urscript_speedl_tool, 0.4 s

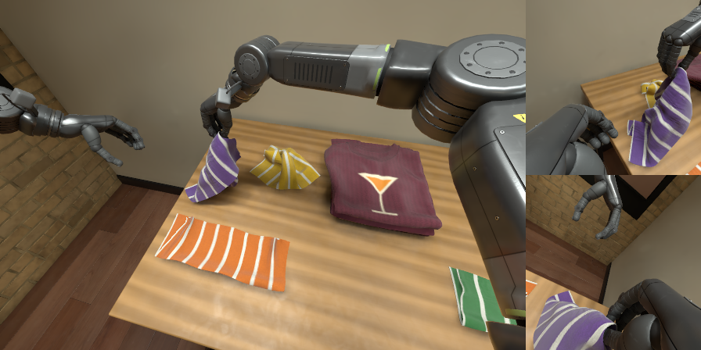R -108 351 438, 0 100 0, -91 0 42, 0, tips 16 42 124, 21 58 124, 4 53 126, -12 51 122, -28 53 109. L -343 371 399, 53 82 -24, -42 0 -91, 53, tips 15 -13 124, 21 -81 125, 4 -81 125, -12 -81 122, -28 -83 109. Base. Head 0 46. Camera 1374, -1 76 65, 100 1 0

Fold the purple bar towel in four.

speedl(in_tool([0.036, -0.025, -0.165, 0.00, -0.01, -0.40]), a=5) # right
rq_move(255) # right
set_thumb([0.000, 0.000, 0.000]) # right
set_index([0.000, 0.000, 0.000]) # right
set_middle([0.000, 0.000, 0.000]) # right
set_ring([0.000, 0.000, 0.000]) # right
set_little([0.000, 0.000, 0.000]) # right
speedl(in_tool([0.013, 0.006, 0.009, 0.10, 0.23, -0.15]), a=5) # left
rq_move(112) # left
set_thumb([0.000, 0.000, 0.000]) # left
set_index([0.000, 0.000, 0.000]) # left
set_middle([0.000, 0.000, 0.000]) # left
set_ring([0.000, 0.000, 0.000]) # left
set_little([0.000, 0.000, 0.000]) # left
set_base([0.000, 0.000, 0.000])
set_head([0.00, 0.00])
